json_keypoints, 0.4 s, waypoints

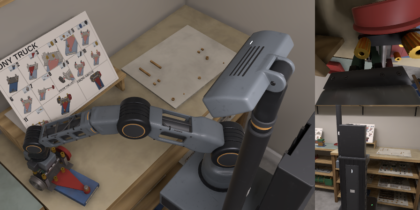R 566 375 42, 14 3 -99, -97 -17 -14, 20. Base. Camera -185 659 1186, 41 -51 -76, -78 -63 0
{"arm": {"points": [549.8, 371.6, 160.4, 585.5, 378.9, 44.3, 546.5, 371.9, 38.7]}, "base": [0.0, 0.0, 0.000]}

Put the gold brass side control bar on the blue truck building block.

{"arm": {"points": [539.4, 368.6, 226.4, 571.7, 375.1, 109.3, 532.6, 368.1, 104.9]}, "base": [0.2, 0.0, 0.000]}
